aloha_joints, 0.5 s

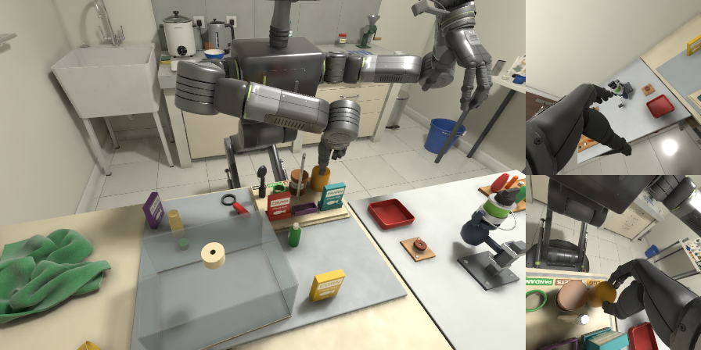R joints 113 15 -106 87 -36 75 93, 393 25 113, 0 0 -100, -84 55 0, 33, tips 15 20 125, 23 69 126, 6 67 126, -10 40 66, -21 39 59. L joints 104 54 -47 109 77 -111 46, 465 274 326, 0 0 -100, -100 0 0, 96, tips 15 12 123, 21 -106 124, 4 -106 125, -13 -107 122, -28 -104 102. Torso joints 203. Base. Camera 887 -328 550, -73 25 -64, 31 95 2
[1.811, 0.935, -0.825, 1.894, 1.352, -1.937, 0.800, 1.00, 0.015, 0.012, 0.123, 0.021, -0.106, 0.124, 0.004, -0.106, 0.125, -0.013, -0.107, 0.122, -0.028, -0.104, 0.102, 1.979, 0.271, -1.844, 1.525, -0.637, 1.304, 1.623, 0.34, 0.015, 0.020, 0.125, 0.023, 0.069, 0.126, 0.006, 0.067, 0.126, -0.010, 0.040, 0.066, -0.021, 0.039, 0.059, 0.203, 0.000, 0.000, 0.000]

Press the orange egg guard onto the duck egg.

[1.810, 0.936, -0.825, 1.894, 1.352, -1.937, 0.800, 1.00, 0.015, 0.012, 0.123, 0.021, -0.106, 0.124, 0.004, -0.106, 0.125, -0.013, -0.107, 0.122, -0.028, -0.104, 0.102, 1.979, 0.270, -1.844, 1.525, -0.637, 1.303, 1.623, 0.13, 0.015, 0.031, 0.125, 0.023, 0.057, 0.126, 0.006, 0.056, 0.126, -0.010, 0.041, 0.065, -0.021, 0.039, 0.060, 0.203, 0.000, 0.000, 0.000]
